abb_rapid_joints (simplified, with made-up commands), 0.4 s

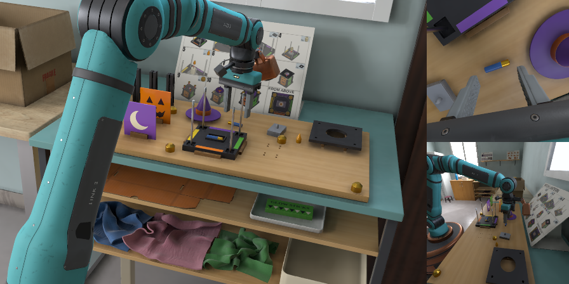R joints 8 22 85 0 73 5, 859 -113 65, -1 0 -100, 22 97 0, 56. Camera -422 -457 607, 86 27 -44, 33 -94 7
MoveAbsJ [8.0,22.4,84.9,-0.1,73.3,4.9], v10, fine, tool0;
g_MoveTo 56.2;

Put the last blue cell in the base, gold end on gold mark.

MoveAbsJ [8.1,22.2,85.5,0.2,72.1,-2.8], v10, fine, tool0;
